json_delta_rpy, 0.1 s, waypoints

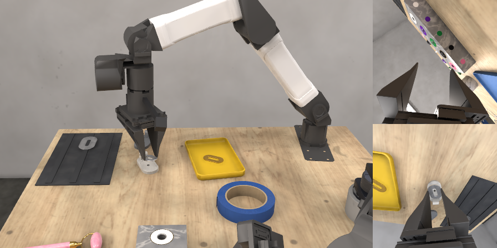R 452 -116 47, 3 -1 -100, 81 58 2, 27. L 276 334 118, 87 -25 -42, -9 76 -64, 75. Camera 296 692 504, 8 -90 -42, -100 -9 0

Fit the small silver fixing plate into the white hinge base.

{"right": {"position": {"x": 2.1, "y": -4.5, "z": -11.3}, "rotation": {"roll": -0.2, "pitch": 0.3, "yaw": -5.3}, "grip": 0.35}, "left": {"position": {"x": 0.0, "y": -0.1, "z": 0.0}}}
